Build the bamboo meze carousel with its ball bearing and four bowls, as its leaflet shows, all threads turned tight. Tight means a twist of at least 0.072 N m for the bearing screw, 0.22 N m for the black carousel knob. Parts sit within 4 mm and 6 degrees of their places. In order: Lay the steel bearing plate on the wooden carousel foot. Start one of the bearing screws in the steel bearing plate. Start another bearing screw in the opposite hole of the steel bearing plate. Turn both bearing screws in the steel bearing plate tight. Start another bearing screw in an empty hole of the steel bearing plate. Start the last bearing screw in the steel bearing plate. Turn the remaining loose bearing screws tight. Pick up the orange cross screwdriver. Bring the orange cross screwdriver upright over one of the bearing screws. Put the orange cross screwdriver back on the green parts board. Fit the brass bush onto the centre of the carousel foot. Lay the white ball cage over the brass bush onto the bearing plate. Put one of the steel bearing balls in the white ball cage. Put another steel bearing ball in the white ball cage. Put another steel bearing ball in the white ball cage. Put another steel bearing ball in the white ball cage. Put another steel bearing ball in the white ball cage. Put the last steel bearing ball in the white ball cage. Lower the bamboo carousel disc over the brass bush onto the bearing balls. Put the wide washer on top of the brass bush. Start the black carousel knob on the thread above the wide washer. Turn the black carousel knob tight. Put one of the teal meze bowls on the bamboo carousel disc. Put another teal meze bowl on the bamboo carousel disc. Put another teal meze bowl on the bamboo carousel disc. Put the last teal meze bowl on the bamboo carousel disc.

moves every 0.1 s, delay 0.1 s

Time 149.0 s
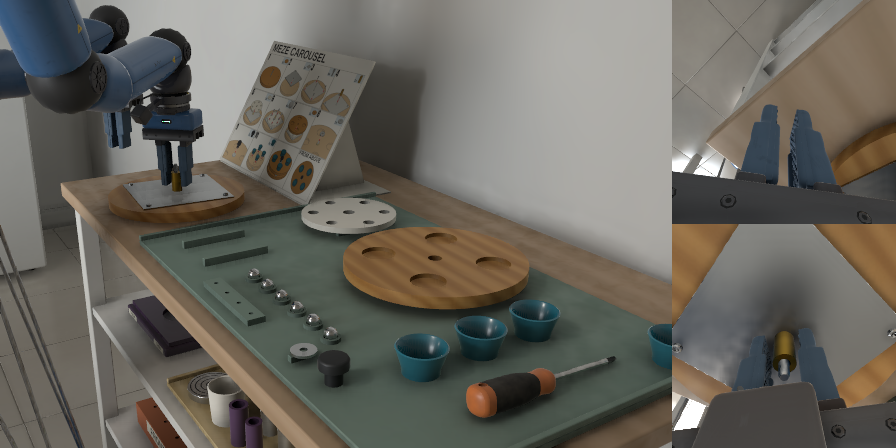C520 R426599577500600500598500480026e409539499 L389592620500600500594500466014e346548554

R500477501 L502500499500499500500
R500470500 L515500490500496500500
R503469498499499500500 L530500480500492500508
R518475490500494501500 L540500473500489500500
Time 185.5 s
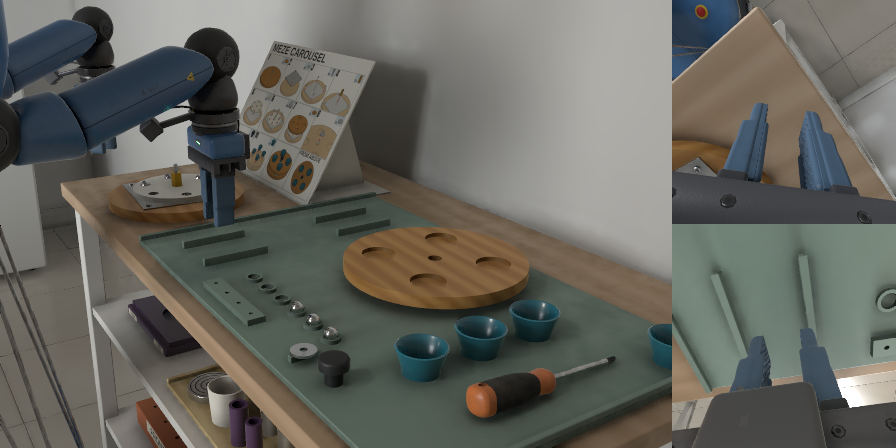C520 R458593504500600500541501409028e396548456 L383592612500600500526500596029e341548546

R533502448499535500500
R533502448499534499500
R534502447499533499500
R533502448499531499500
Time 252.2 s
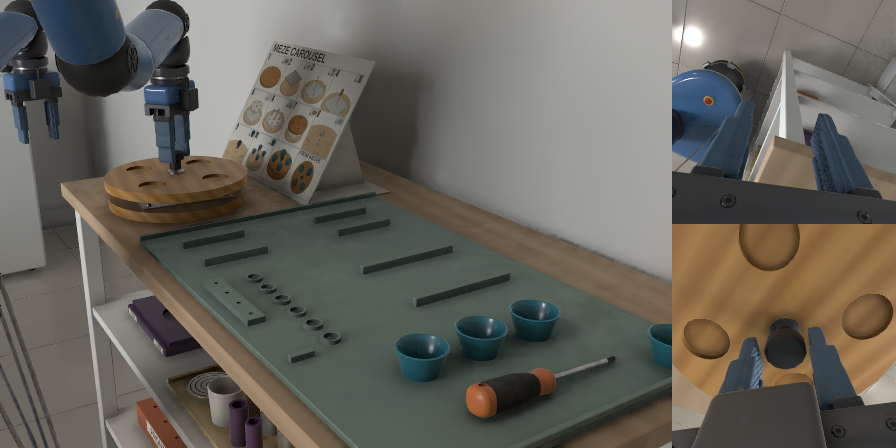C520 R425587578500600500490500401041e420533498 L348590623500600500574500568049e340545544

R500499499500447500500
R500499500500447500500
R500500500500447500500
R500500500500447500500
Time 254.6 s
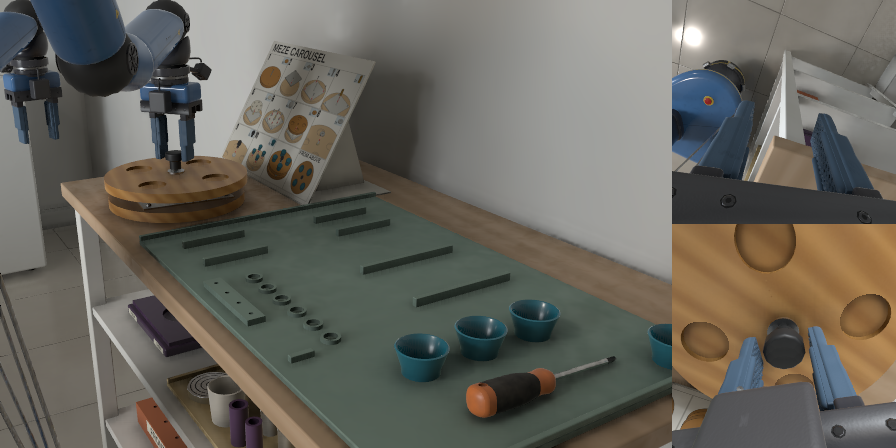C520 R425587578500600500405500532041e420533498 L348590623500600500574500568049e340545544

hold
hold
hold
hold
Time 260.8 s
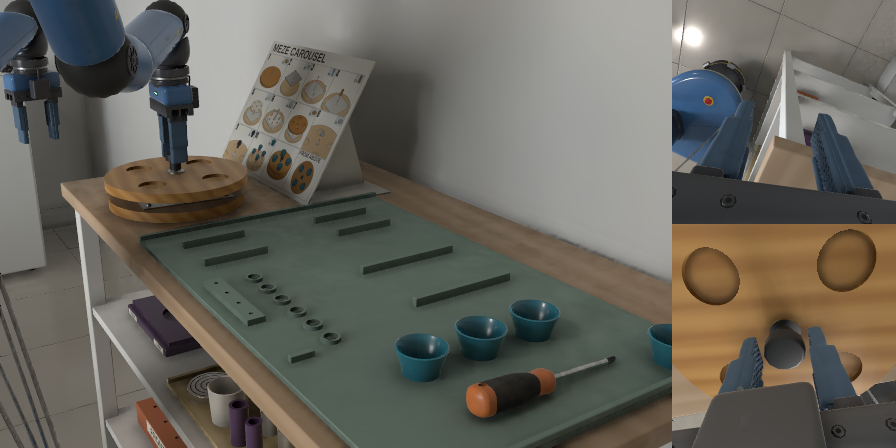C520 R425587577500600500566500425041e420533497 L348590623500600500574500568049e340545544

R500499500500447500500
R500499500500447500500
R500500500500447500500
R500500499500447499500
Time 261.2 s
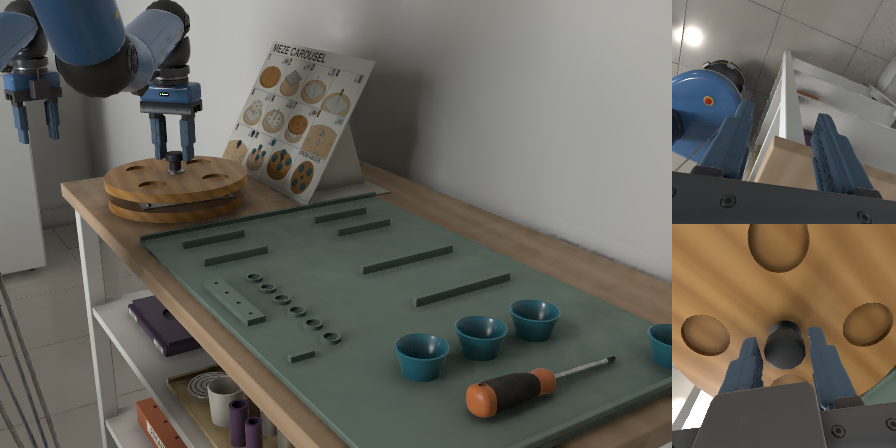C520 R425587577500600500600500497041e420533498 L348590623500600500574500568049e340545544

R500499500500447499500
R500500500500447500500
R500500500500447500500
R500500500500447500500
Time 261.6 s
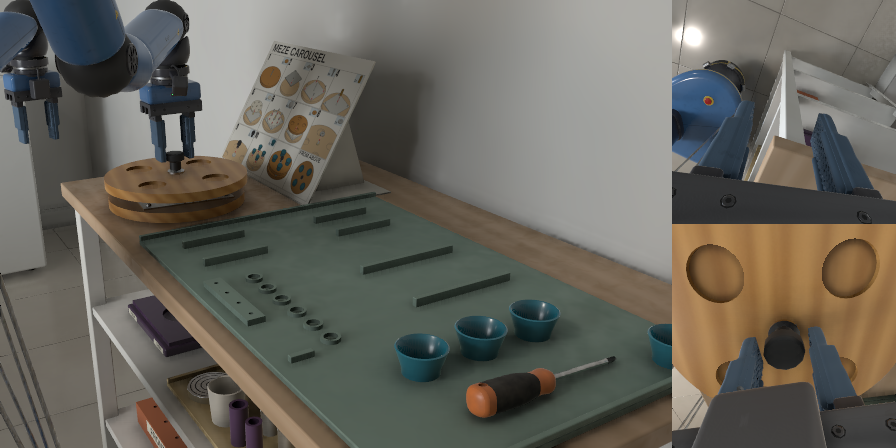C520 R426587577500600500570500571041e420533498 L348590623500600500574500568049e340545544

R500499500500447500500
R500499499500447500500
R500500499500447500500
R500500500500447500500
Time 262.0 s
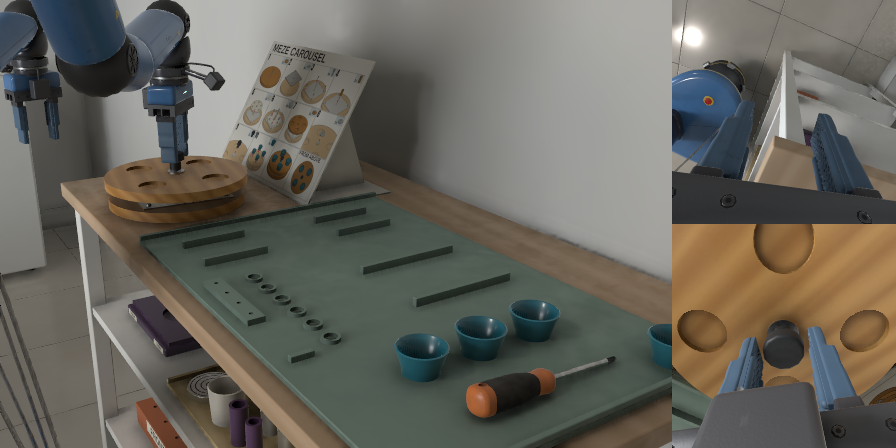C520 R426587577500600500495500600041e420533498 L348590623500600500574500568049e340545544

R500500500500447500500
R500500500500447500500
R500500500500447500500
R500499500501451500500
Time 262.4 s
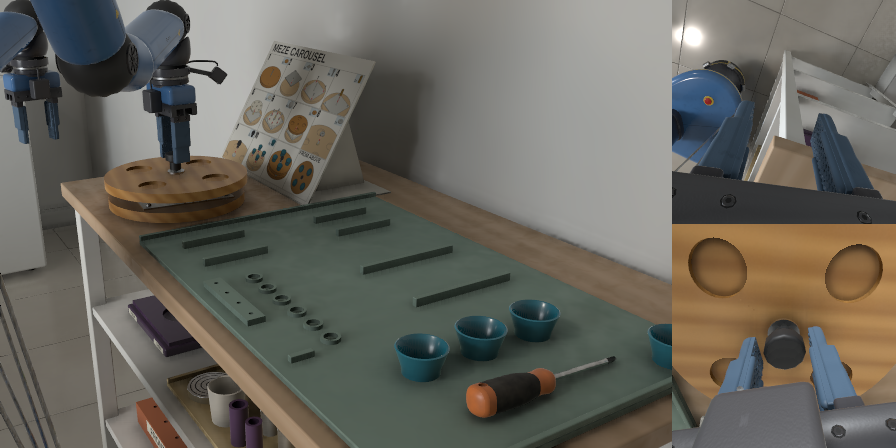C520 R426587577500600499417500556041e420533498 L348590623500600500574500568049e340545544

R499499500501470500500
R500500500500490500500
R500500500
R500499500500500500460
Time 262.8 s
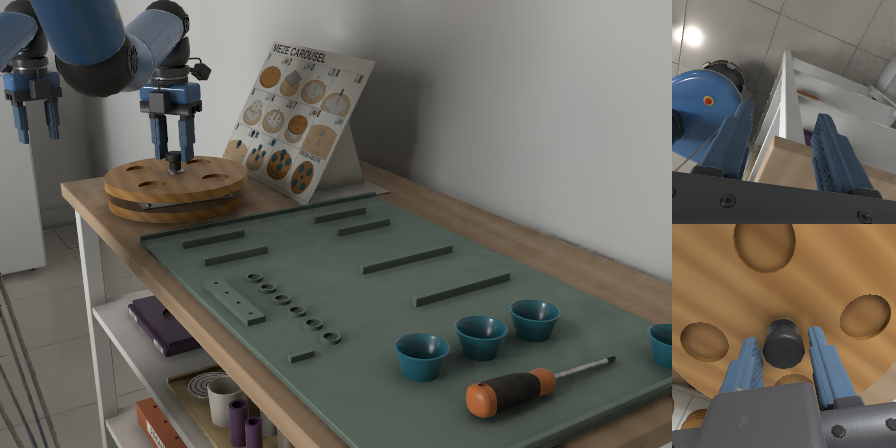C520 R425587577500600500405500532041e420533498 L348590623500600500574500568049e340545544

hold
R500500499
hold
R500500499500504500500
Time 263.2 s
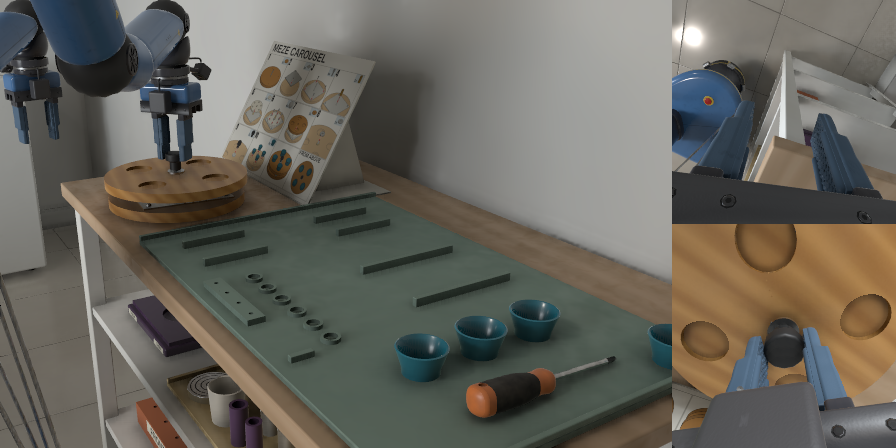C520 R426587578500600500405500532032e420533498 L348590623500600500574500568049e340545544

R500500499500523500500
R500500499500543500500
R500500499500552500500
R499500499500553500500
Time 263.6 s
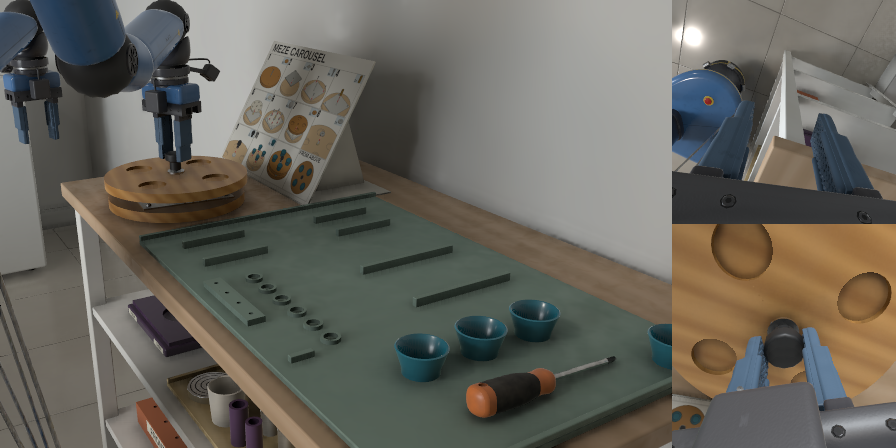C520 R426587577500600500429500570032e420533498 L348590623500600500574500568049e340545544

R499500500500553500500
R499500500500553500500
R499500500500553500500
R499500500500553500500
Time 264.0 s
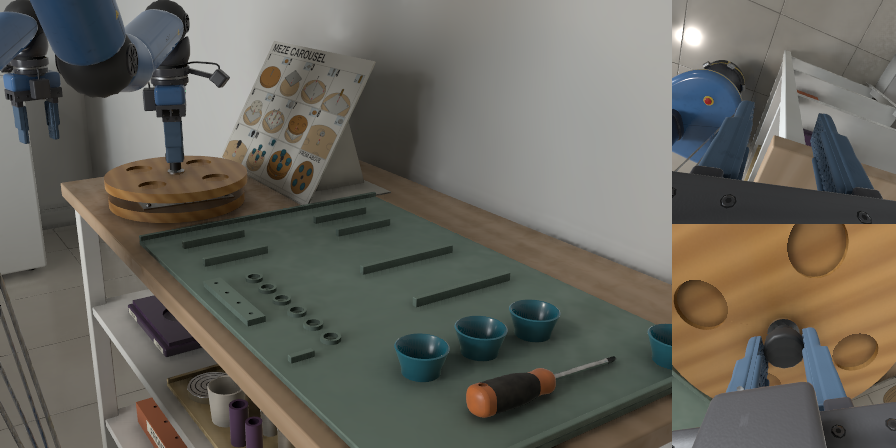C520 R426587577500600500503500600032e420533498 L348590623500600500574500568049e340545544

R499500500500553500500
R499500500500553501500
R499500501500553501500
R499500501500553500500
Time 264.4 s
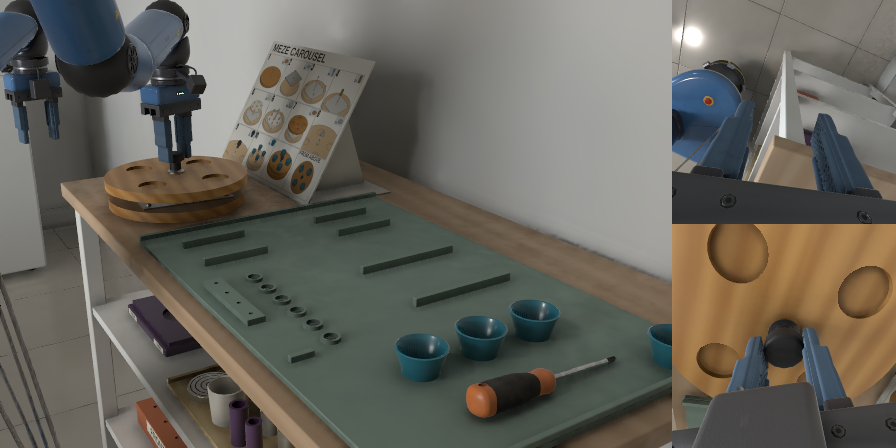C520 R426587577500600500575500566032e420533498 L348590623500600500574500568049e340545544

R499500501500553500500
R500500501500553500500
R500500501501553500500
R500500501501554500500
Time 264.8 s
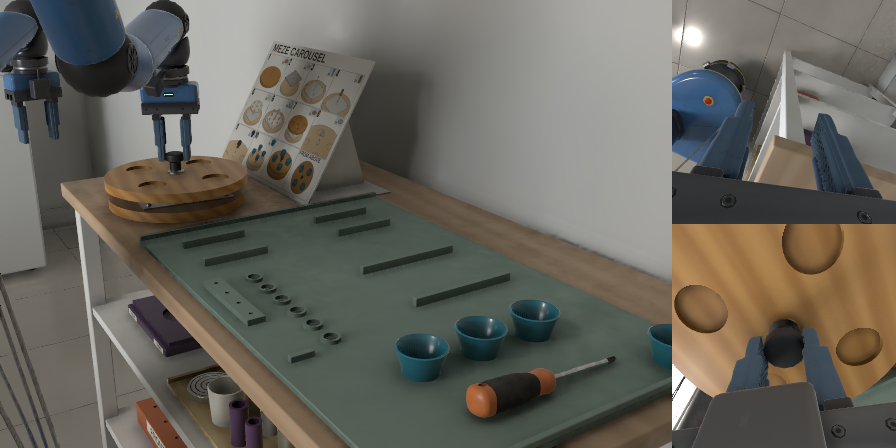C520 R425587577500600500598500480032e420533498 L348590623500600500574500568049e340545544

R500499501500554500500
R500499501500553500500
R500499501500553500500
R501499501500553500500
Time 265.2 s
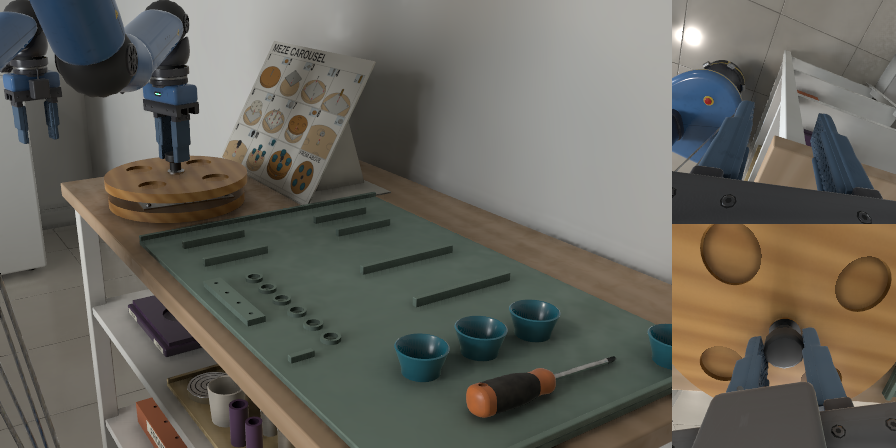C520 R425587577500600500560500420032e420533498 L348590623500600500574500568049e340545544

R501499501500553500500
R501499501500553499500
R501499500500553499500
R501499500500553500500
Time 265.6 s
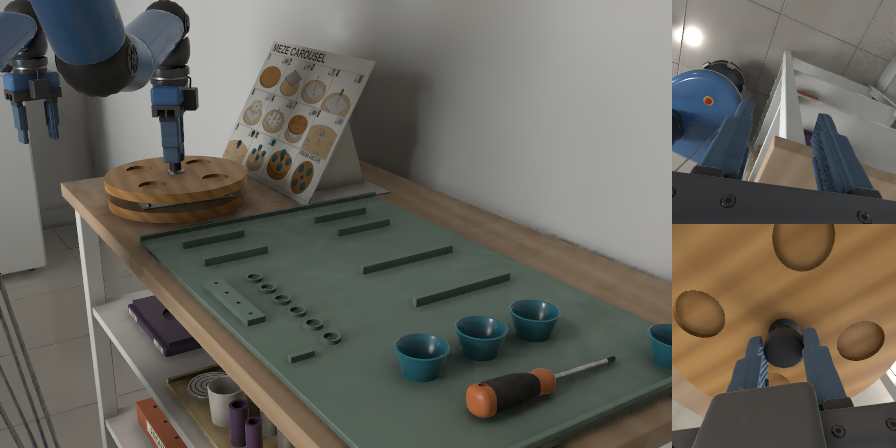C520 R425587577500600500483500402032e420533498 L348590623500600500574500568049e340545544

R501499500500553500500
R501499500500554499500
R501499500500553499500
R501499499500549500510
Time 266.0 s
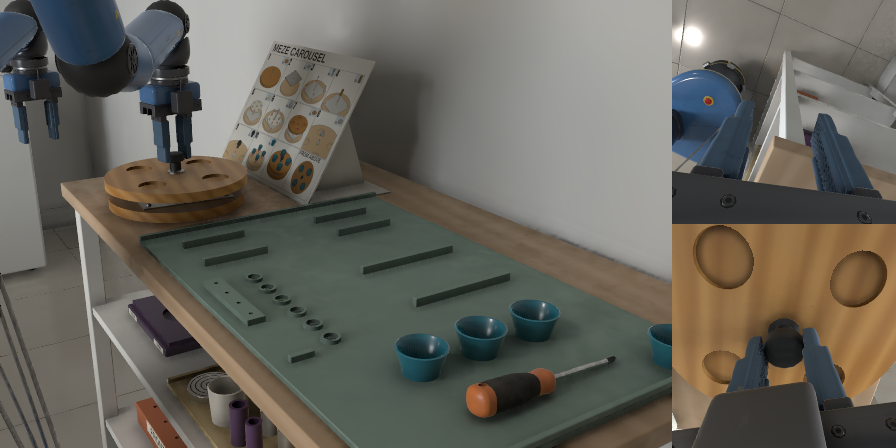C520 R425587577500600500416500446032e420533498 L348590623500600500574500568049e340545544

R500499499500531500509
hold
hold
hold
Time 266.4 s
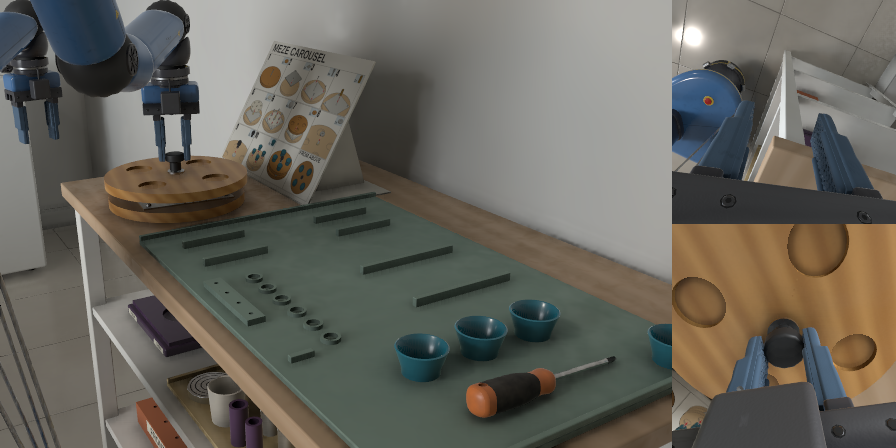C520 R425587577500600500402500481040e420533498 L348590623500600500574500568049e340545544

hold
R500500500
hold
hold
R500500500
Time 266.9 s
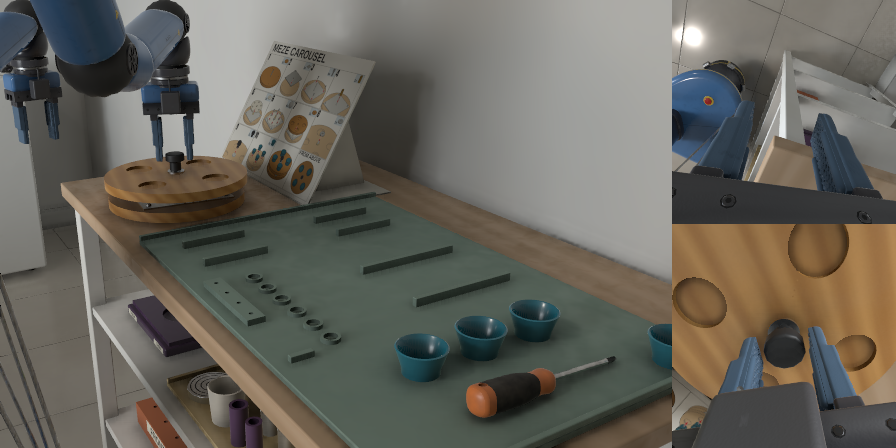C520 R425587577500600500402500480041e420533498 L348590623500600500574500568049e340545544

R500501500500497500500
R500501500500478500500
R500500500500457500500
R500499500500448500500
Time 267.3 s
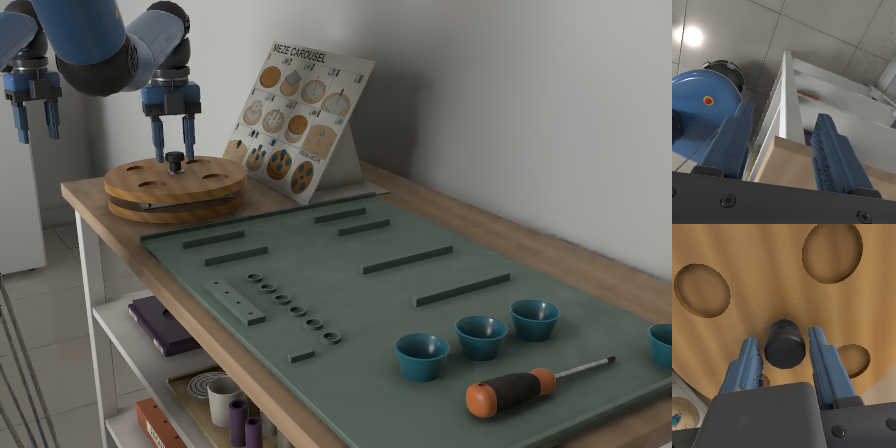C520 R425588577500600500414500449041e420533498 L348590623500600500574500568049e340545544

R499500500500447500500
R499500500500447500500
R500500500500447500500
R500499500500447500500
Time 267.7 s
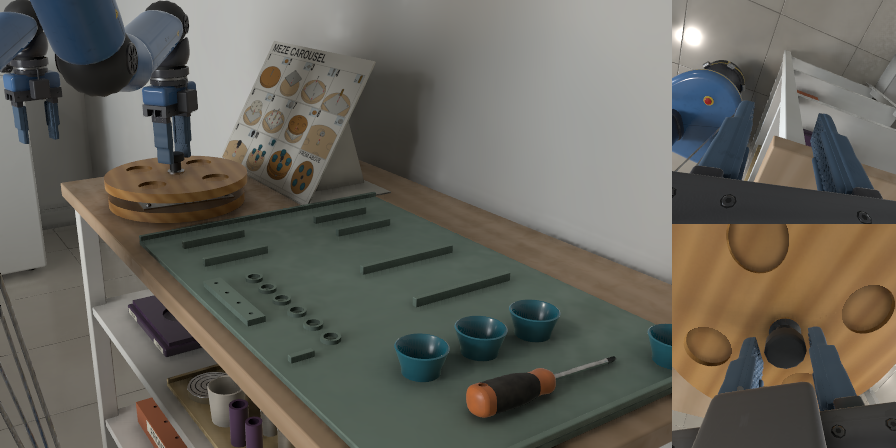C520 R425588578500600500479500402041e420533498 L348590623500600500574500568049e340545544

R500499500500447500500
R500500500500447500500
R500500499500447500500
R500500499500447500500
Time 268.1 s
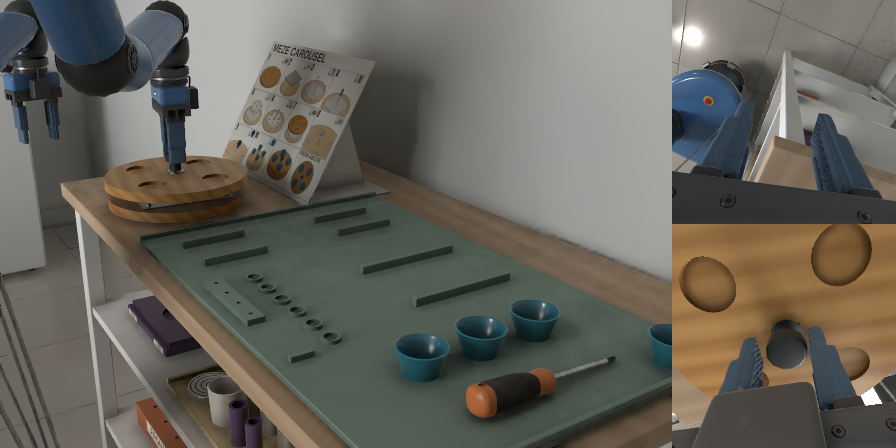C520 R425588578500600500558500418041e420533498 L348590623500600500574500568049e340545544

R500500500500447500500
R500500500500447500500
R500499500500447500500
R500499500500447500500
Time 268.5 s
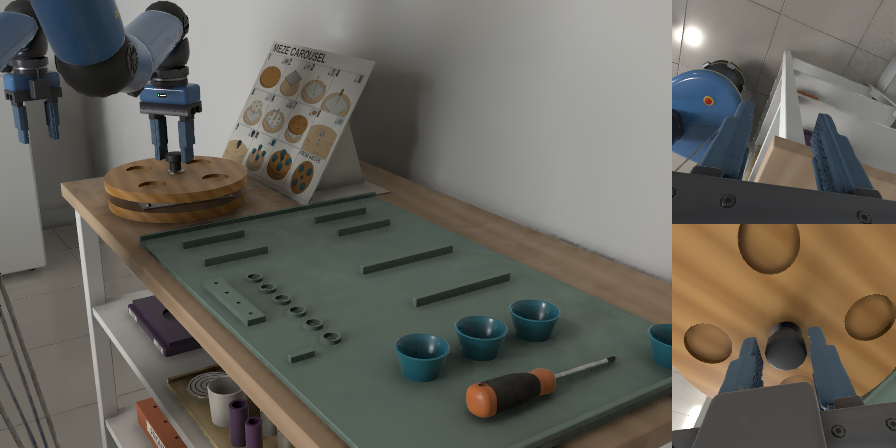C520 R425588578500600500599500487041e420533498 L348590623500600500574500568049e340545544

R500500500500447500500
R500500500500447500500
R500500500500447500500
R500499500500447500500
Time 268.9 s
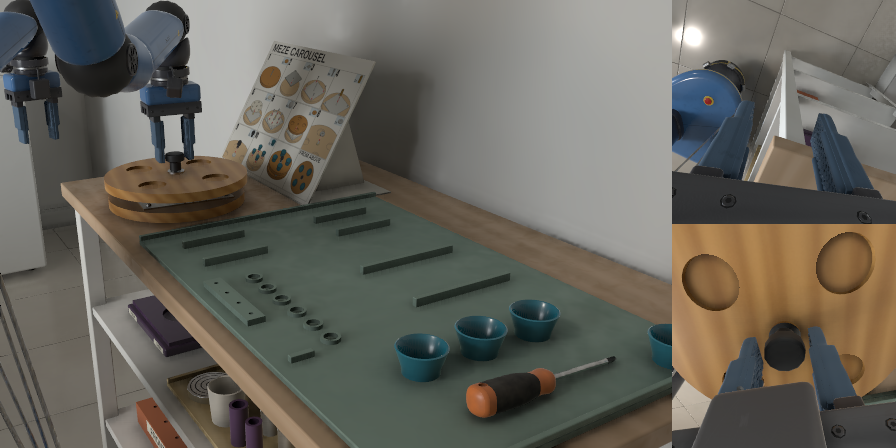C520 R425588578500600500577500564041e420533498 L348590623500600500574500568049e340545544

R500499500500447499500
R500500499500447499500
R500500499500447500500
R500500500500447500500
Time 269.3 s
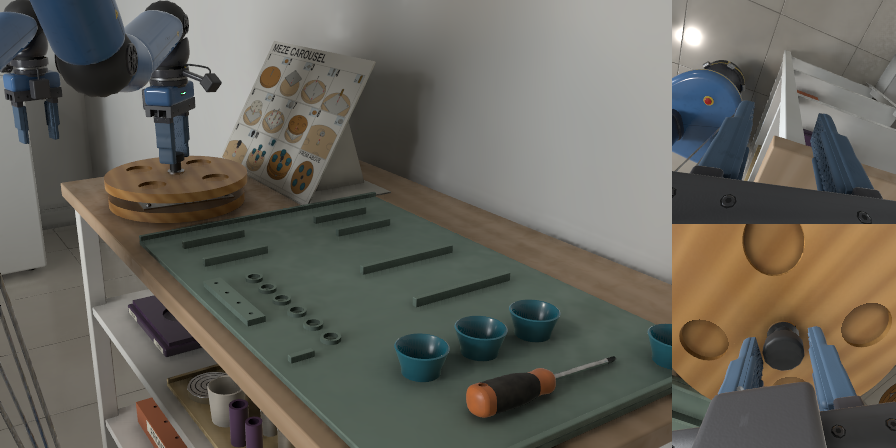C520 R425588577500600500505500600041e420533498 L348590623500600500574500568049e340545544

R500500500500447500500
R500499500500447500500
R500499500500447500500
R500500500500447500500
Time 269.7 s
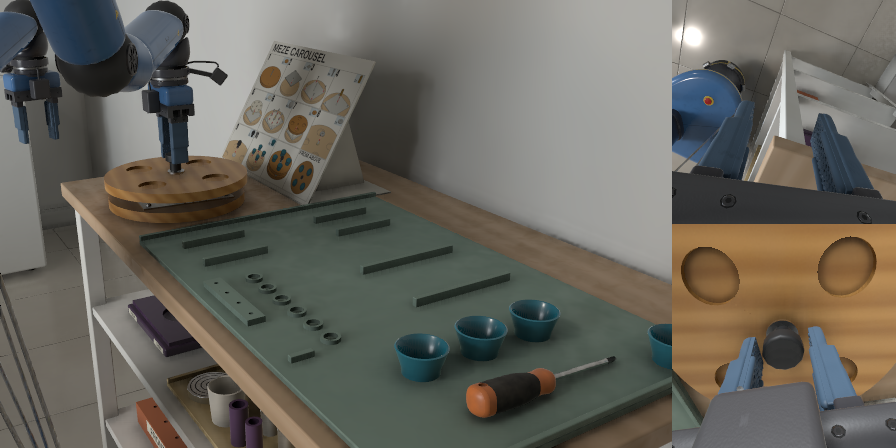C520 R425588578500600500430500572041e420533498 L348590623500600500574500568049e340545544

R500500500500451500500
R500500500500470500500
R500500499500490500500
hold
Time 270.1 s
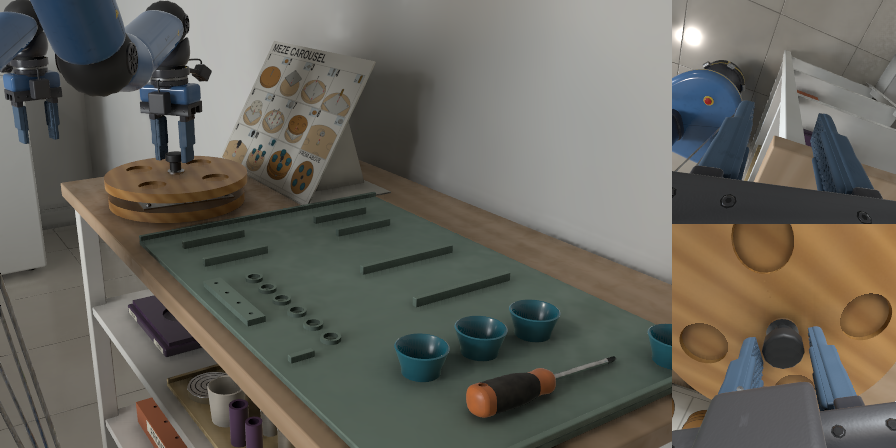C520 R425588578500600500405500532041e420533498 L348590623500600500574500568049e340545544

R500499500500500500460
hold
hold
hold
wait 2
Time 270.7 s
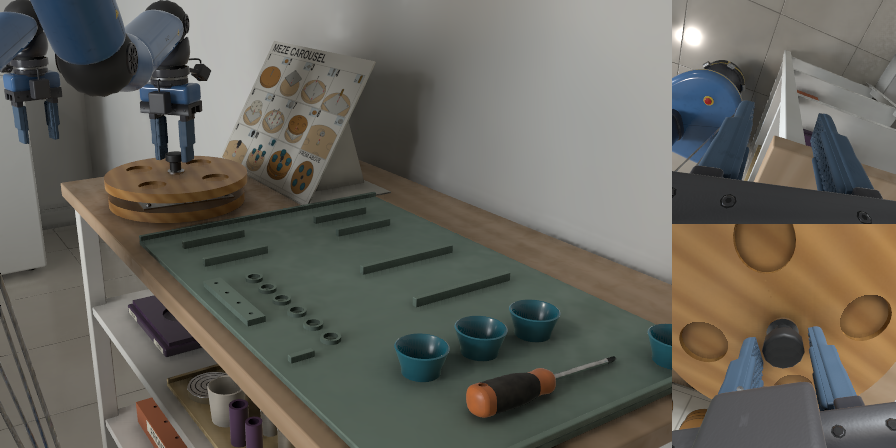C520 R425588578500600500405500532041e420533498 L348590623500600500574500568049e340545544

hold
hold
R499500500500504500500
R499500500500523500500
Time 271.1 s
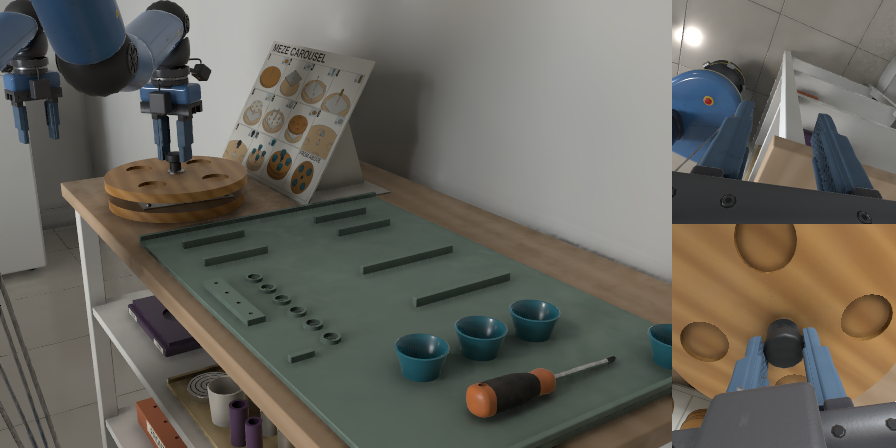C520 R426588578500600500406500534032e420533498 L348590623500600500574500568049e340545544

R499500500500543500500
R499500500500552500500
R499500500500554500500
R499500500500553500500
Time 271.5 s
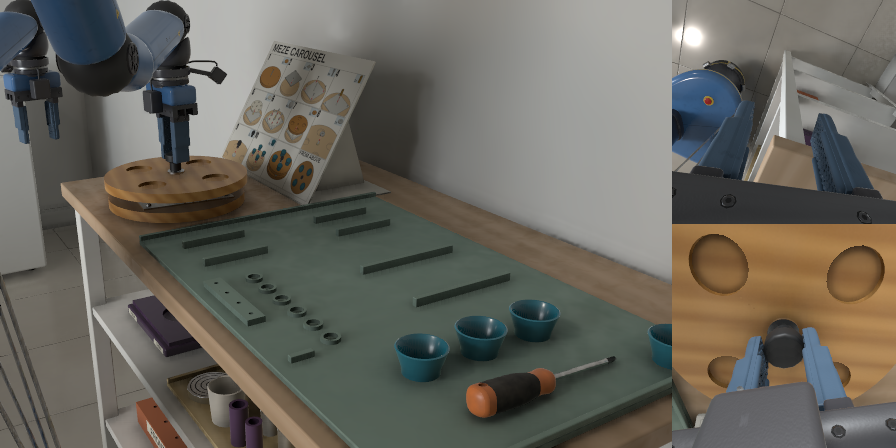C520 R426588577500600500453500588032e420533498 L348590623500600500574500568049e340545544

R499500500500553500500
R499500500500554500500
R499500501500554500500
R499500501500554500500
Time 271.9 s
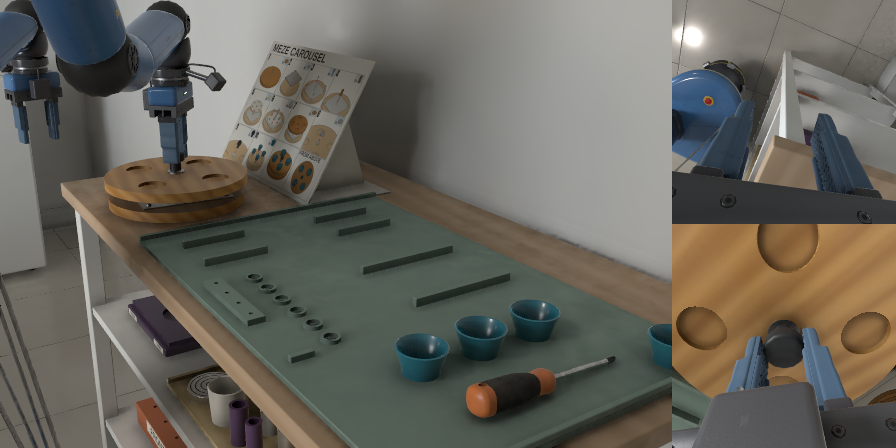C520 R426588577500600500533500595032e420533498 L348590622500600500574500568049e340545544

R499500501501554500500
R499500502501553500500
R499500502500553500500
R499500502500554500500
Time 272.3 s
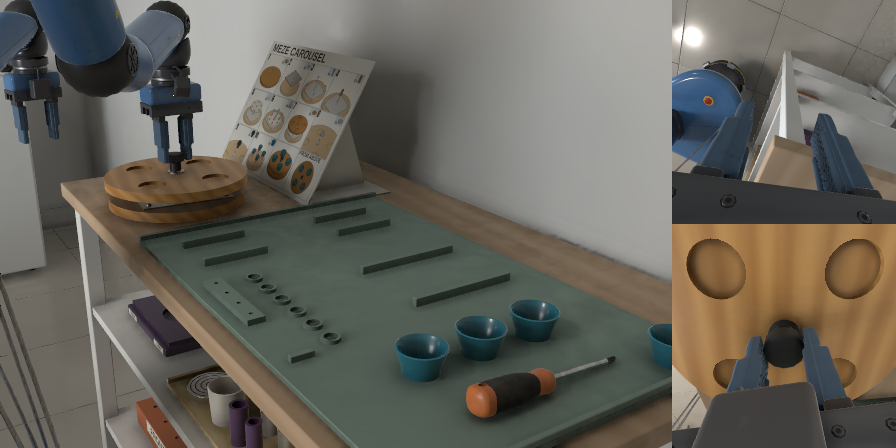C520 R426588577500600499591500541032e420533498 L348590622500600500574500568049e340545544

R499499502501554500500
R499499502501554500500
R500499502500554499500
R500499502500553499500
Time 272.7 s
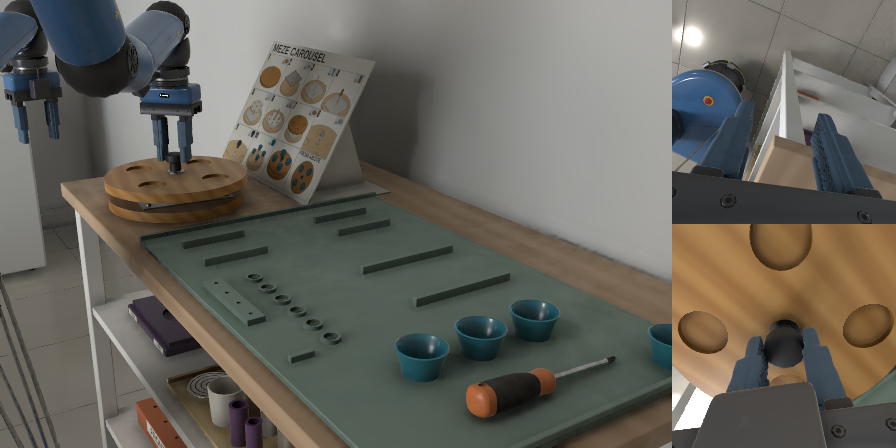C520 R425588577500600499592500460032e420533498 L348590622500600500574500568049e340545544

R500499502501553499500
R500499502501554499500
R501499502500554499500
R501499502500554500500
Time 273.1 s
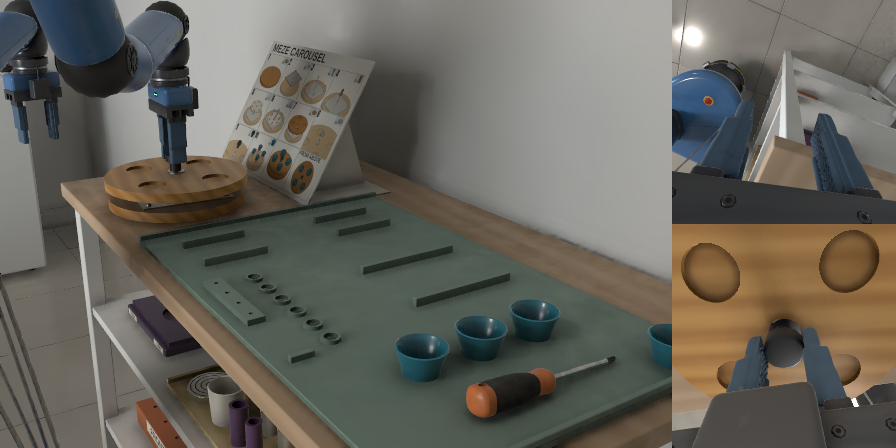C520 R425588577500600500534500406032e420533498 L348590623500600500574500568049e340545544

R501499501500554500500
R501499501500554500500
R501499501500554500500
R501499501500553500500
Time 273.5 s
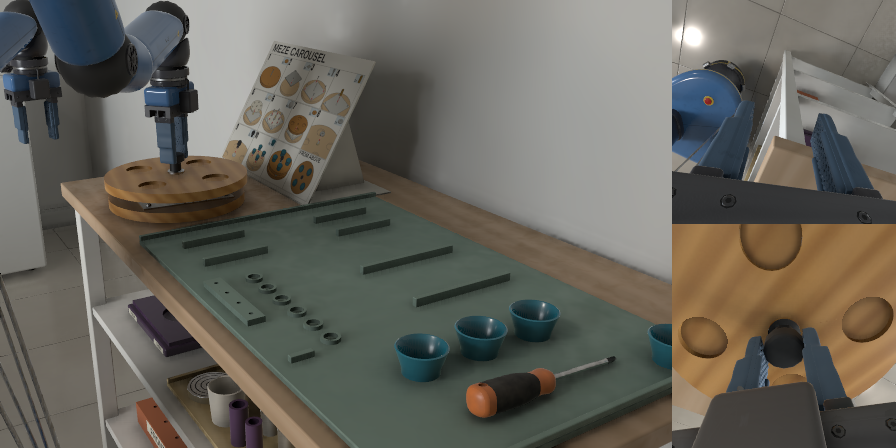C520 R425588577500600500453500412032e420533498 L348590623500600500574500568049e340545544

R501499500500553500500
R501499500500553500500
R500499500500549500510
R500499500500530500509
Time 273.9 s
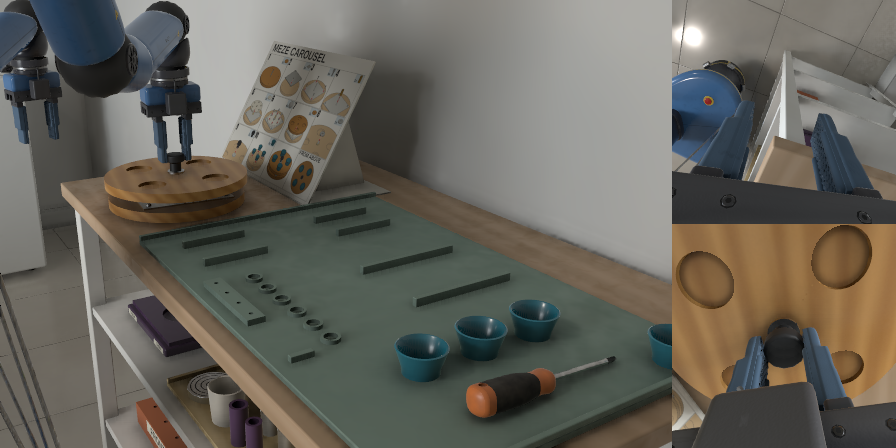C520 R425588578500600500404500472032e420533498 L348590623500600500574500568049e340545544

R500499500500510500500
hold
hold
hold
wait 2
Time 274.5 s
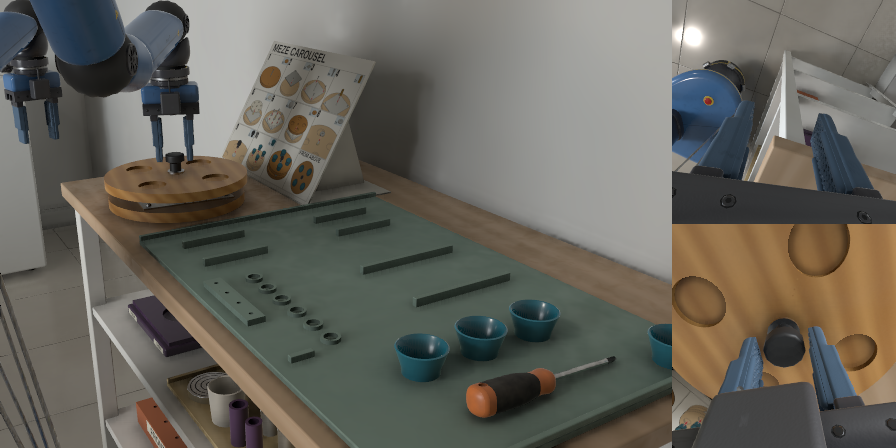C520 R425588578500600500402500480041e420533498 L348590623500600500574500568049e340545544

R500500499
R500501499500497500500
R500500499500479500500
R500500499500459500500
R500500500500451500500
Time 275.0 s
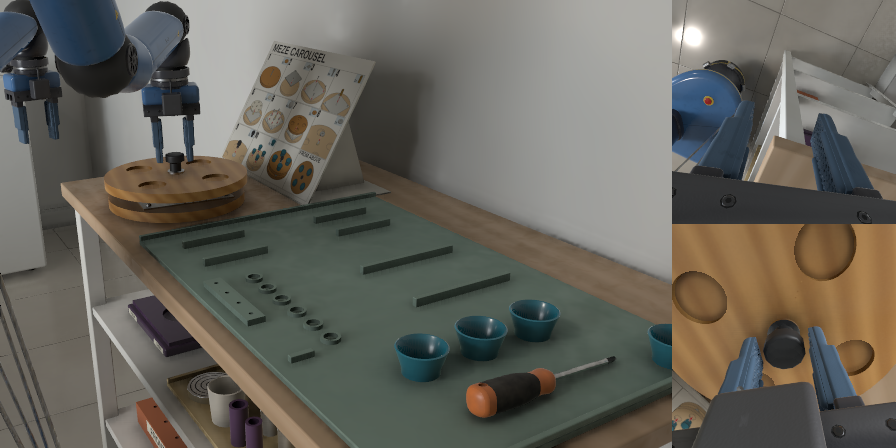C520 R425588577500600500409500458041e420533497 L348590623500600500574500568049e340545544

R500500500500449500500
R500499500500449500500
R500500500500450500500
R500500500500450500500
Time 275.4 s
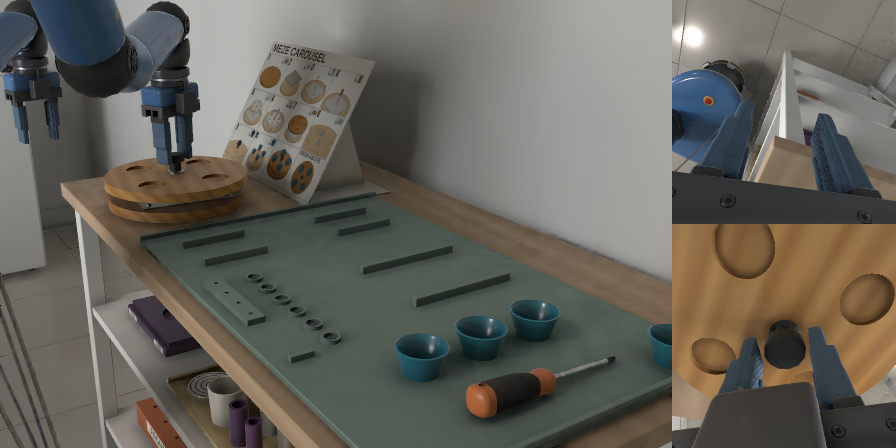C520 R425588577500600500465500406041e420533498 L348590623500600500574500568049e340545544

R500499500500449500500
R500499500500449500500
R500500500500450500500
R500500499500449500500
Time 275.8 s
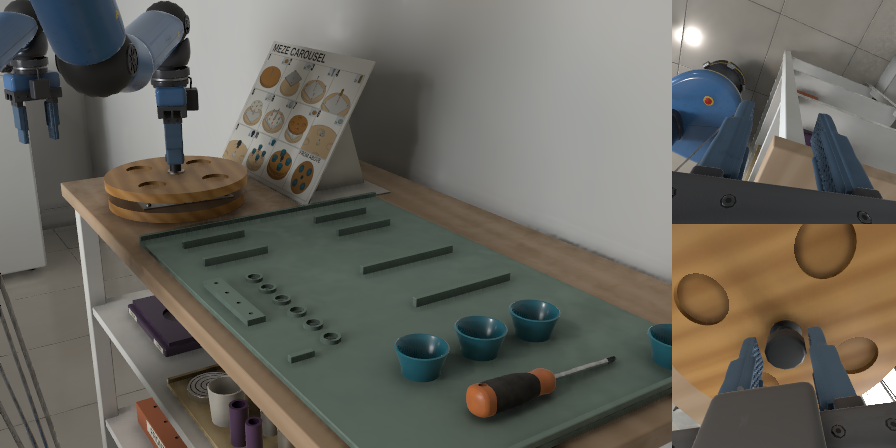C520 R425588577500600500542500409041e420533498 L348590623500600500574500568049e340545544

R500500499500449500500
R500500500500450500500
R500499500500450500500
R500499500500449500500
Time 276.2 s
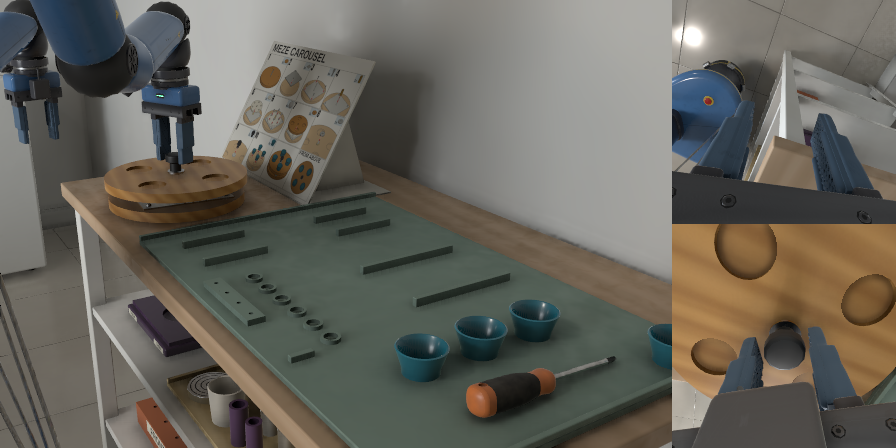C520 R425588577500600500594500465041e420533498 L348590623500600500574500568049e340545544

R500500500500453500500
R500500500500471500500
hold
hold
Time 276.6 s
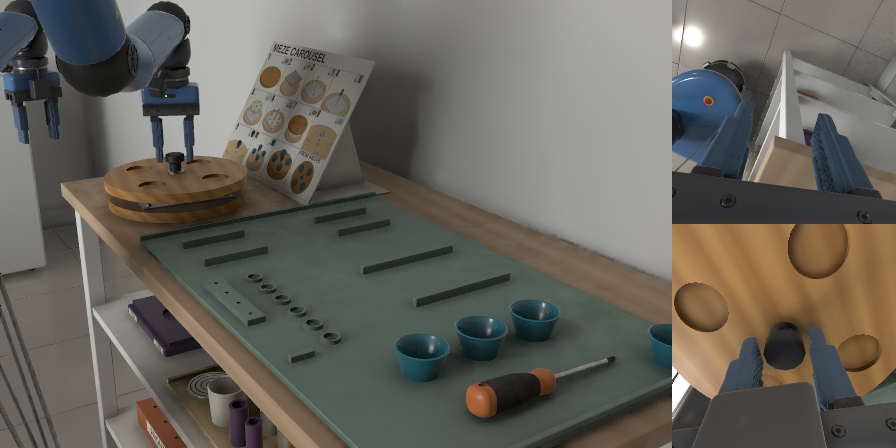C520 R425588577500600500598500520041e420533498 L348590623500600500574500568049e340545544

R500500500500500499460
hold
hold
hold
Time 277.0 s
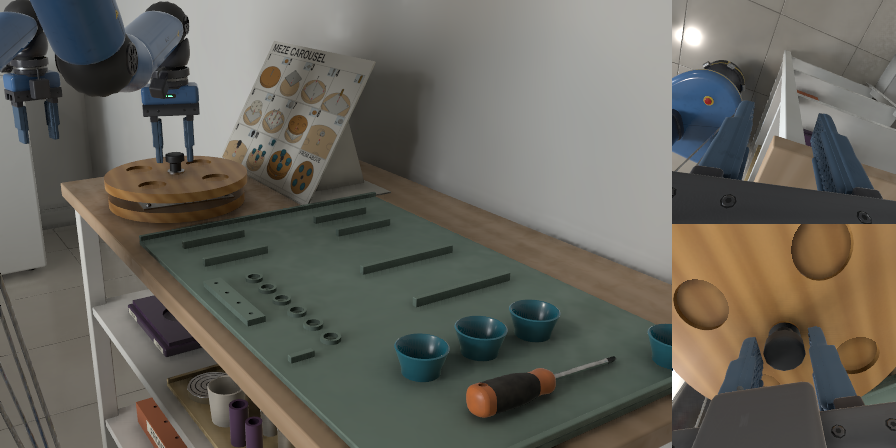C520 R425588577500600500598500520041e420533498 L348590623500600500574500568049e340545544

hold
R500499499
R500499499500504500500
R500499499500522500500
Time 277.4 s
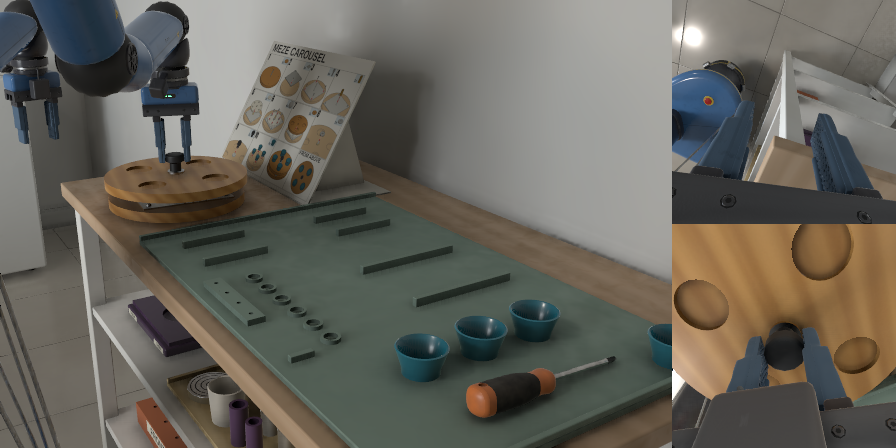C520 R425588577500600500598500517032e420533498 L348590623500600500574500568049e340545544

R500499499500542500500
R500499499500550500500
R500499499501551500500
R499499500501552500500
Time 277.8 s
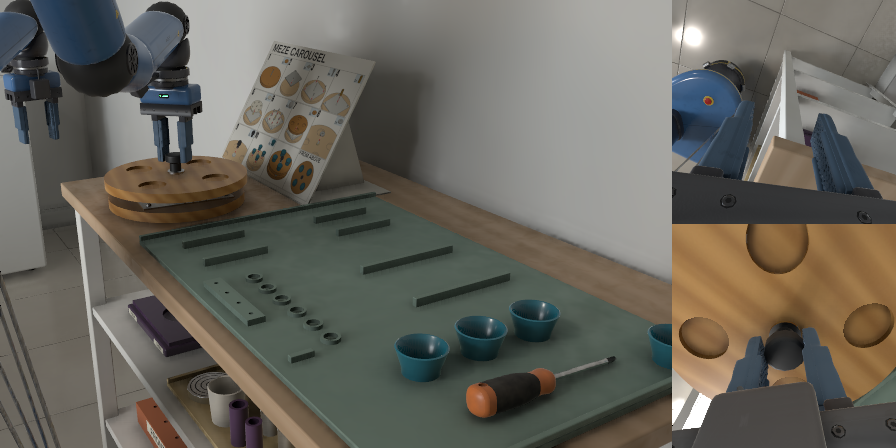C520 R426588577500600500586500449032e420533498 L348590623500600500574500568049e340545544

R499499500500552500500
R499499500500551500500
R499499500500551500500
R499499500500551500500
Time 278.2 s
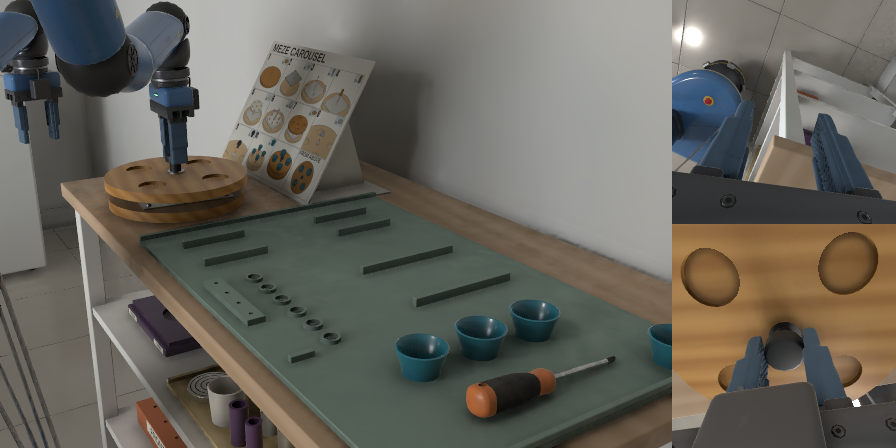C520 R426588577500600500533500406032e420533498 L348590623500600500574500568049e340545544

R499499500501551500500
R499499500501552500500
R499499500501552500500
R499499501501552500500
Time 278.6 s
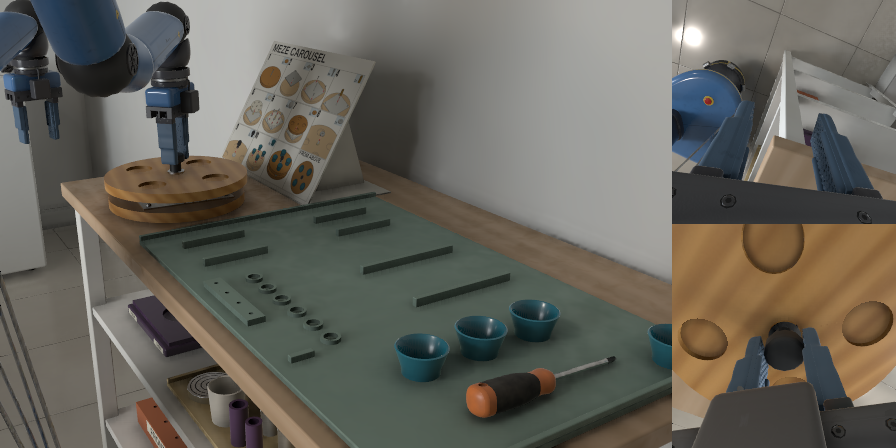C520 R426588577500600499455500411032e420533498 L348590623500600500574500568049e340545544

R499499501501548500500
R499499501501530500500
hold
R500499500500503500500
